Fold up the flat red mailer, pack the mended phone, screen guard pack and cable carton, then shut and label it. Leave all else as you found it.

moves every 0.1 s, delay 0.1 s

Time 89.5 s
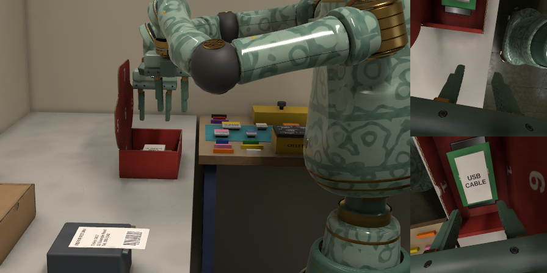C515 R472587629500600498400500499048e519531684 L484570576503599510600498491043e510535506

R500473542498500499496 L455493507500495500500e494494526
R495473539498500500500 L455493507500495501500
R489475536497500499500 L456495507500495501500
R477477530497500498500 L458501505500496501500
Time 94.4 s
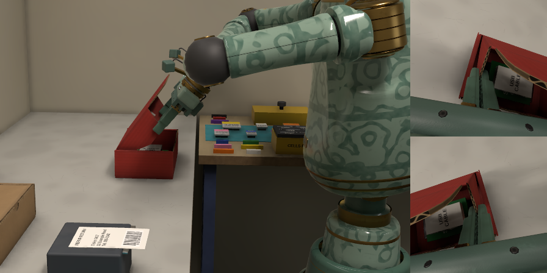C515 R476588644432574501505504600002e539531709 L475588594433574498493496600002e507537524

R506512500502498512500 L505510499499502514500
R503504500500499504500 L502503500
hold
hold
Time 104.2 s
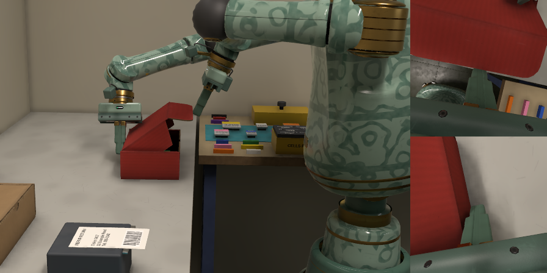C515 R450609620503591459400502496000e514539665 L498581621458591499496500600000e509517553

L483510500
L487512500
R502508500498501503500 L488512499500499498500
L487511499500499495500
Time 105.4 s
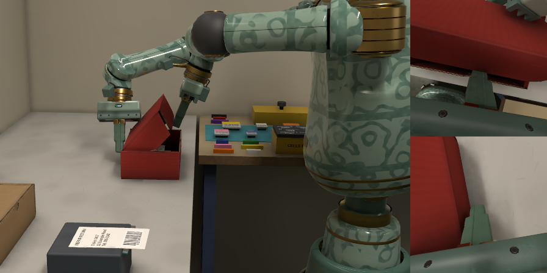C515 R450608620505591460400503494000e513539664 L485590621463593499496500600000e509525551

L502495500501500483500
L501494500501499480500
L500494500501499480500
L499495500500500487500
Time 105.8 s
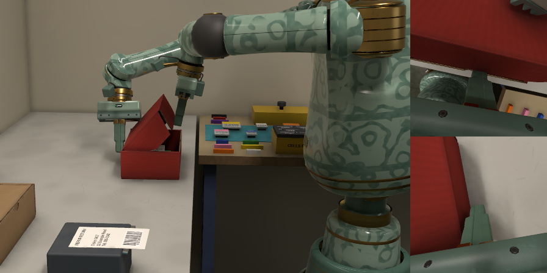C515 R450608620505591460400503494000e513539664 L486589621483599499496500600000e509526551

hold
hold
L499500500
hold
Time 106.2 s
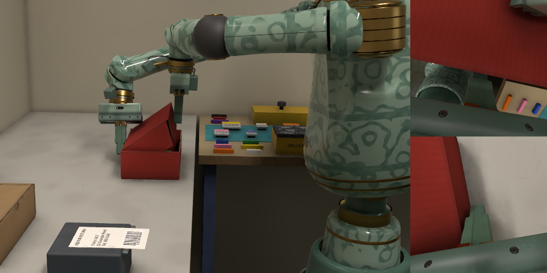C515 R450610620504591459400502495000e514539665 L487588621495600500496500600000e509527552

hold
R500507501 L498505500500500505500
R500509501 L498509500500500510500
R500510501 L498512500500500512500
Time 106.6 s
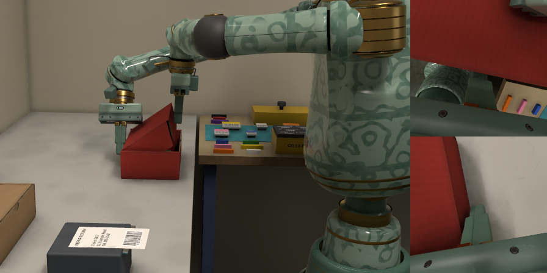C515 R450610620503591459400501495000e514540665 L487588621492600500496500600000e509527552

R500510501 L498512500500500512500
R501511501 L498511499500500511500
R501512501 L499510499500500510500
R501511500 L499508500500499508500
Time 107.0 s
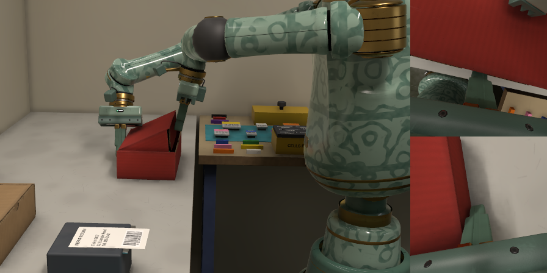C515 R450612620503591459400501496000e514541664 L487593621476597499496500600000e509528551

R501510500 L500505500500499505500
R501509500 L499503499500500503500
L498501499
hold
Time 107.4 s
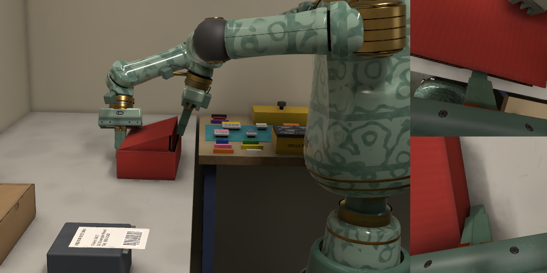C515 R450613620503591459400501496000e514542663 L487595621468595499496500600000e509529551

hold
L503498496500503502500
L508494493500505502500
L509484493500504501500
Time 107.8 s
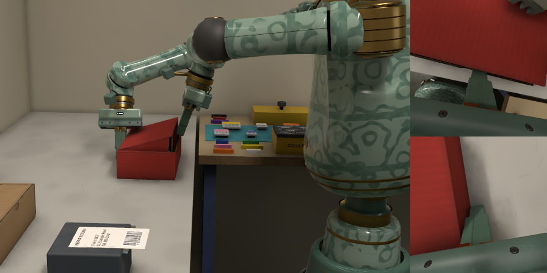C515 R450613620503591459400501496000e514542663 L488595620467594500498499600000e509528550

L504477494499502498500
L474481494499500494500
L447492493500500491500
L460505494500500493500
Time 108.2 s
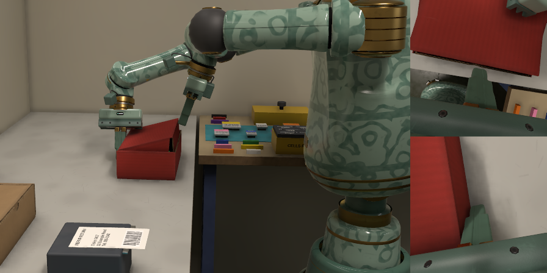C515 R450614620503591459400501496000e514542663 L486587618470595500501500600000e507524546

R500503501 L489515497
R495491505499503501500 L504519500
R490478511499505501500 L505521500
R492466519499504501500 L503520500
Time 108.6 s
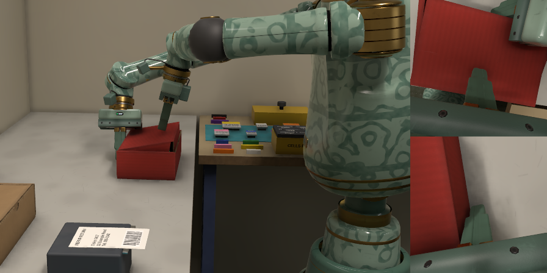C515 R449613620502591458400501498000e514541664 L477592616476597500501500600000e508528546

R499460525500502500510e503476530 L502517500
R506462526500500500507e506475534 L501510500
R514467524500500500510 L501501500
R528477521501500500500 L501482498
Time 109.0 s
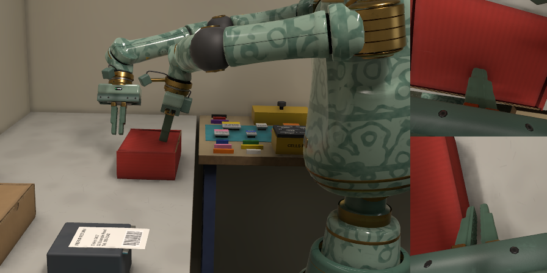C515 R448597630499591458400500501004e515532676 L478598616475597500501500600000e508532547

R542487518503499499515 L500464495500500500510
R549491515503499499500 L497467481500499500509
R546492513502500499500 L495481467501498500505
R529496507 L493492456501498500500
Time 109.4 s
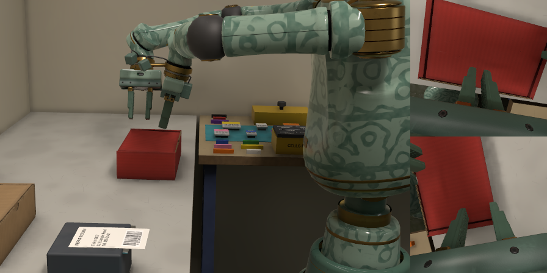C515 R463589638499592461400499501034e525526696 L477588612475597500501500600008e506526542

R511499502501500499500 L493498451501498500509
L493500449501498501500
L493500448501498501509
L494500448501498500500
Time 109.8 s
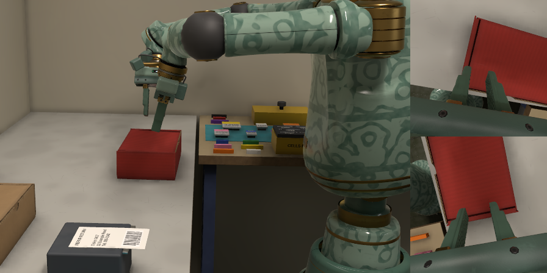C515 R470588640499593462400500502034e530524701 L475586592474597502498497600024e505524521

L494500449501497500500
L497501450503493502500
L502501450506488503500
R501500500 L506500450509485504500
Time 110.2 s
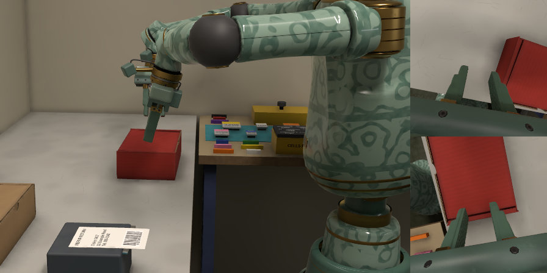C515 R470588641499593462400500502034e530525701 L473586569472596504492494599033e510524499

L509499451510483505503
L509499451510482506500
L509500451510482506500
L509499451510483505500
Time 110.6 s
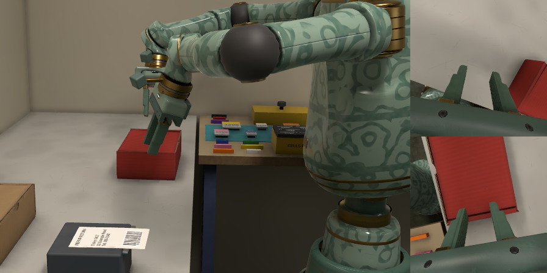C515 R470588640500593462400500501034e530525701 L476586547463592509469478592036e524526476

L509499451510483505500
L509499450511482505500
L509499450511482506500
L509499450510483506500
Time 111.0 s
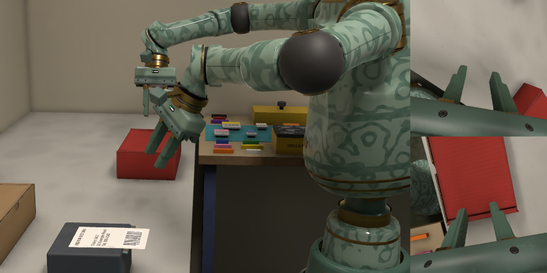C515 R470588640500593462400500501034e530525701 L481585526452587513449461576036e546527459

L509499450510483505500
L508499450510482505500
L508499449510482506500
L509499449510483506500
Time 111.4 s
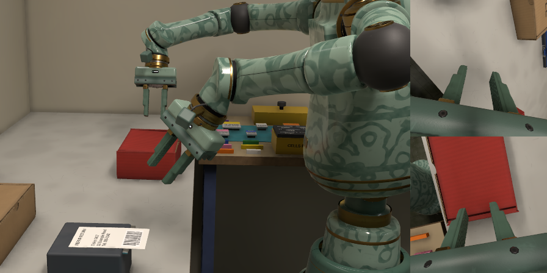C515 R470588640500593462400500501034e530525701 L485585504441580512435445553036e569523451

L510499449511483506500
L509499449511482506500
L509499449510482505500e533492501
L510499449510482505500
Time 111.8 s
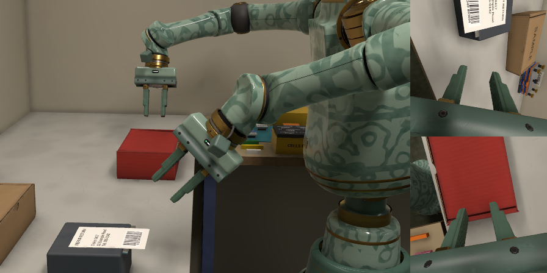C515 R471588640500593462400500501034e530525701 L489585481431572507431432525036e587516449

L509499452510484505500
L506500470506490503500
hold
hold
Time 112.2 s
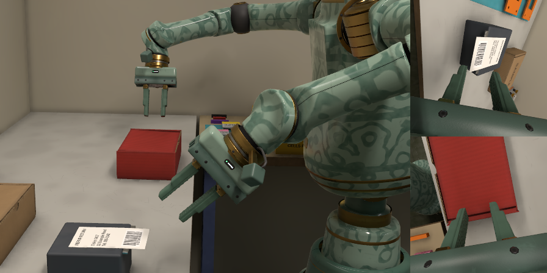C515 R471588640499593462400500501034e530525701 L493585462426567500433426500036e597514451

hold
hold
L500499500
L496506500
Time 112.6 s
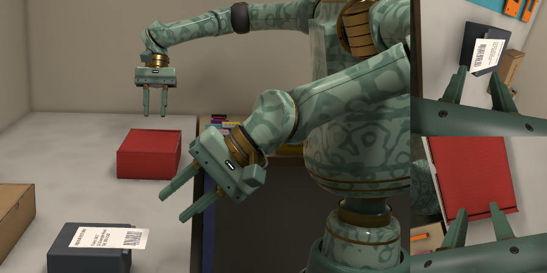C515 R470588640500593463400500501034e530525701 L493585462426567500433426500036e597514451

L488520498500499500500
L480528498
L476529499
L476522500
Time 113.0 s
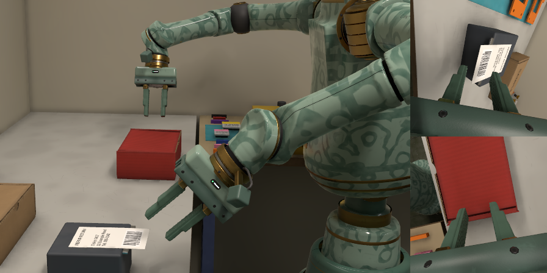C515 R470588640500593463400500501034e530525701 L486594462426567500433426499036e590518450

L477511500
L483499500
L493486500
L500483500500500500478
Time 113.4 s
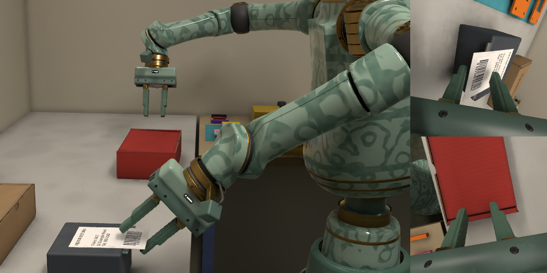C515 R470588640500593463400500501034e530525701 L478597461426567499433426499036e579522449

L503490500
L503498500
hold
hold
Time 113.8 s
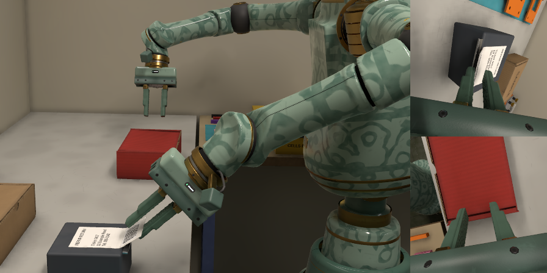C515 R470588640500593463400500501034e530525701 L479593461426567500433426499014e581521449

L501499500
L501499500500499500486
hold
hold
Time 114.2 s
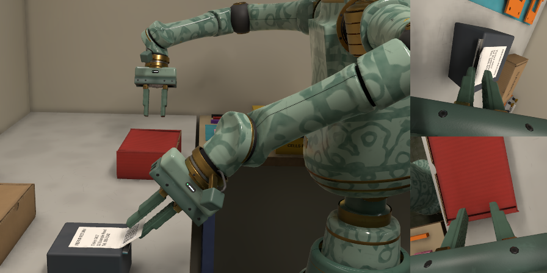C515 R470588640500593463400500501034e530525701 L479593461426567499433426499000e581521449

hold
hold
hold
hold
hold
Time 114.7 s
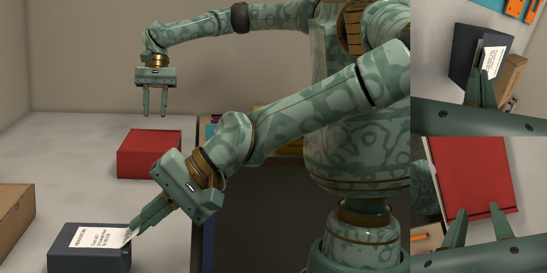C515 R470588640500593463400500501034e530525701 L479593461426567499433426499000e581521449

hold
hold
L498489501
L496478501
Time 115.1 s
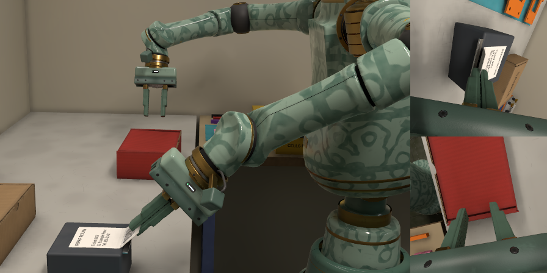C515 R470588640500593463400500501034e530525701 L479593461426567499433426499000e581521449

L495470500
L496464501
L499459503500501501500
L500462509500503501500
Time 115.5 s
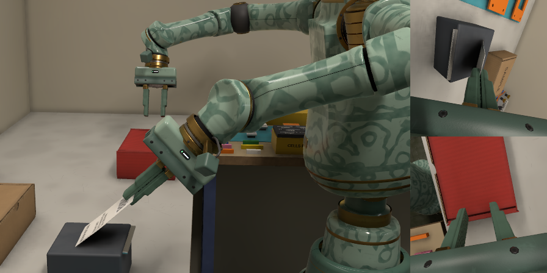C515 R470588640500593463400500501034e530525701 L476579462426567499433426499000e584519449

L499476526499508500500e502501499
L498491543500513500500e493503500
L497499551500515500500e486503500
L498501553500516500500
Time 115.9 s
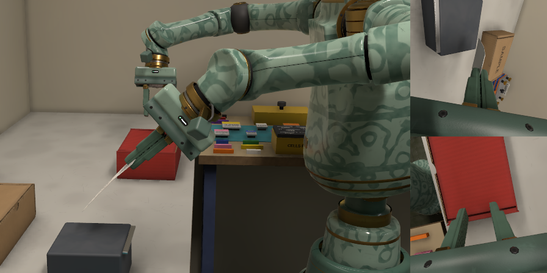C515 R470588640500593463400500501034e530525701 L476570475426567509434426508000e585518449

L498502554500516500500
L498502554501516500500
L498502554501516500500
L499502554500516500500
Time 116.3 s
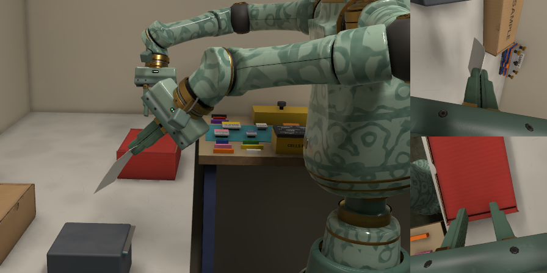C515 R470588640500593463400500501034e530525701 L474571499431567527437426524000e576520450

L499502554500516500500
L499501554501516500500e466502509
L499501553501516500500e466503511
L500501553500516500500e465504513
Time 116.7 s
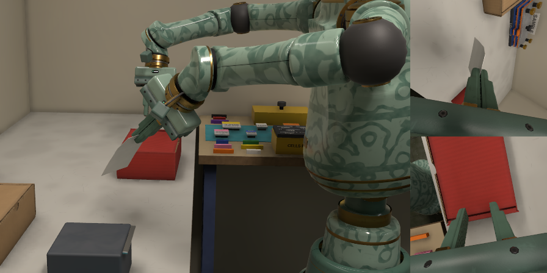C515 R470588640500593463400500501034e530525701 L473572523439567543445426538000e562522452

L500503553500516500500e463504516
L499501553500516501500
L500501552500516500500
L500501552500516500500
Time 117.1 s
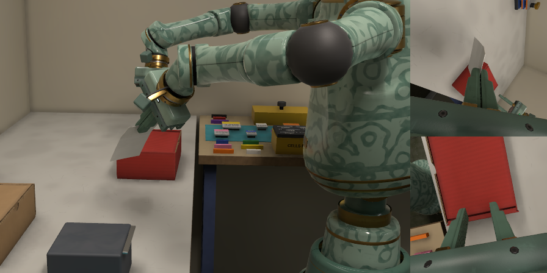C515 R470588640500593463400500501034e530525701 L472573546451567556456426551000e545524459

L500502552501516500500
L500502552501516500500
L500501552500516500500
L500501552500516500500e469502536
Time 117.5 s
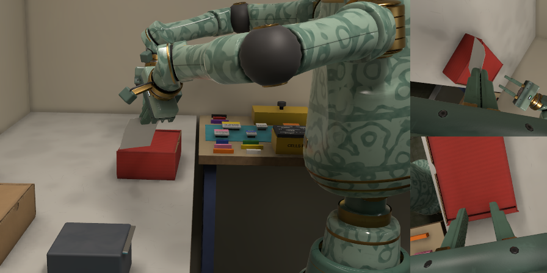C515 R470588640500593463400500501034e530525701 L471574570467567566470426560000e529526471

L500501551501515500500e471503539
L500501551500515501500
L501502551500516501500
L500502551500516500500
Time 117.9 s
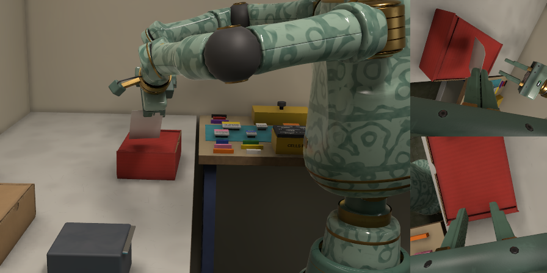C515 R470588640500593463400500501034e530525701 L470575593484567572485426566000e516528488

L500502550500515500500
L501501546501514500500
L501500528501509500500
L500500509
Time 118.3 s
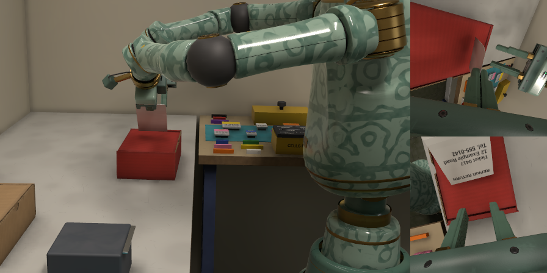C515 R470589641500593463400500501034e530525701 L470576614501567574500425567000e508533509

hold
hold
hold
hold
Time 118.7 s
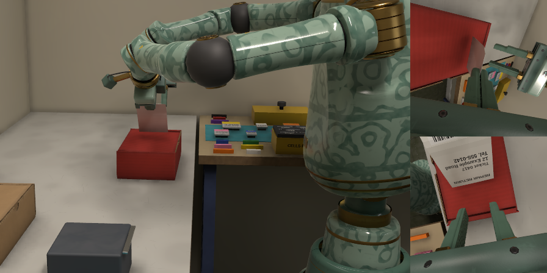C515 R470588640500593463400500501034e530525701 L470576614501567575501425567000e508534512

L500516497
R501500496501500500500 L500531494
R500506476508500500500e484493482 L500533491
R500511457514500500500e471490465 L500527489
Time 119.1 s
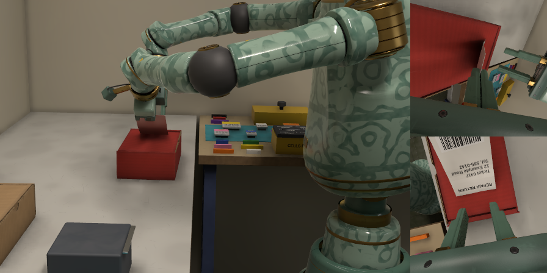C515 R471589639500593464400500502034e530525701 L470585613501567574500426567000e509538512

R500515459510500500500 L500524488
R500518473504500500500 L500522491
R500518489 L501513497
R501515498 L501504499499500501514
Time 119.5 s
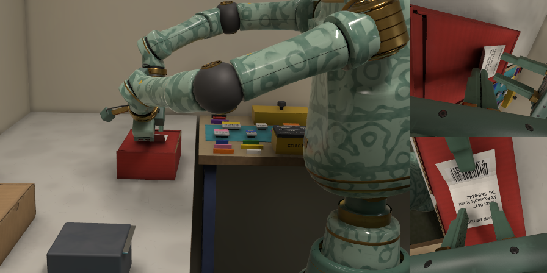C515 R471596624500597476400500501034e520524688 L470595609501566575500425566000e511545510

R500508500 L501500501
L501495504500500500504
L501494504
L501493500
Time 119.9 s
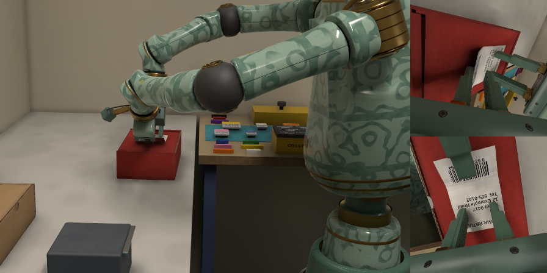C515 R471598624499597476400499501034e520526687 L470594609501567575501425567018e511545511

L500488489
R501504500 L499480477500500500512e500485479
R501498499 L498475466
R501493496 L498473458500500499534
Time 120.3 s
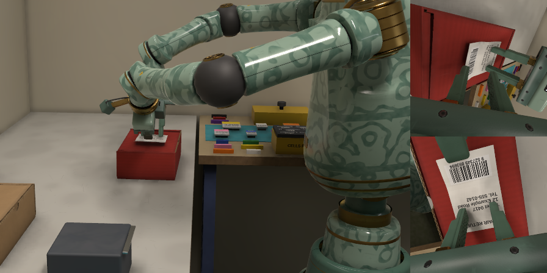C515 R471598624499597476400499501034e520526687 L470588603500567575501425567030e511542506

R500492481501500499500 L499472454
R500496469503500500500 L500474457
R499505477503500500500 L499484473
R500511492
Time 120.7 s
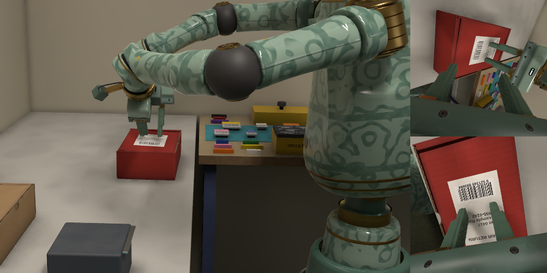C515 R471597615500598479400500501034e517524681 L469577584500567575500425567064e516535490

R500509501
R501504502
R501498501 L500500499
R501492498
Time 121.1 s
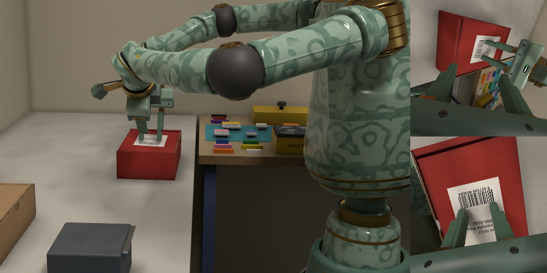C515 R470598614499598479400500501034e516526679 L470577584501567575500425567064e517535489

R500492483502500500500
R500497469503500500500e488493470
R500506476503500500500e491499476
R500511491e497505490
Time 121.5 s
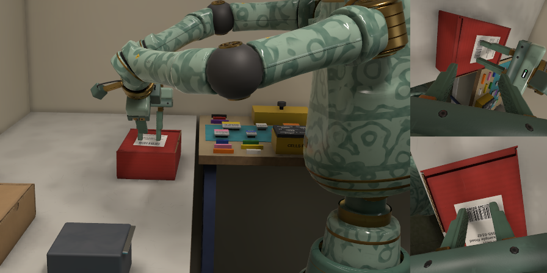C515 R470597605500598482400500501034e513523673 L470576583501567575500425567064e517535489

R500509500
R501503502
R501493502
R501480504500500499516
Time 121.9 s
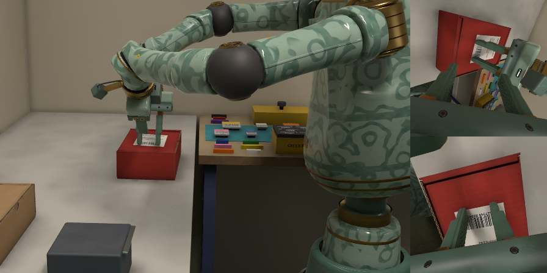C515 R470598605499599483400500501034e512524670 L470577583501567575500425567064e517535489

R501466514498500500500
R502459526497500500540
R502460535496500500530
R501466536496500500500
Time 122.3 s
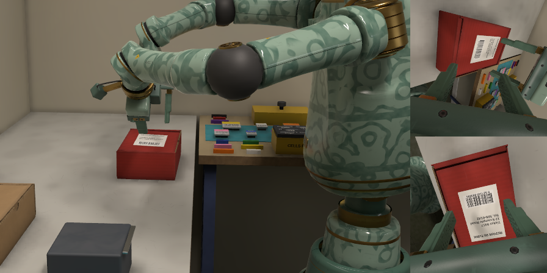C515 R471584613499598480400500502081e515518677 L470576584501567575500425567064e517535489

R501479523
hold
R501499500
hold
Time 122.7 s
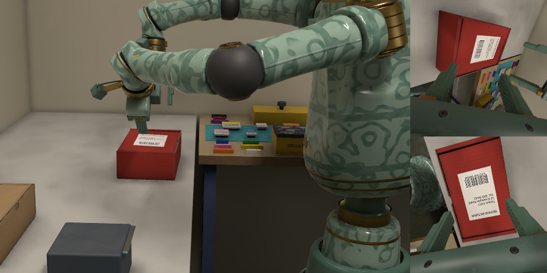C515 R471577621499597477400500502080e519514687 L469577583501567575500425567064e517535489

hold
hold
hold
R500499500
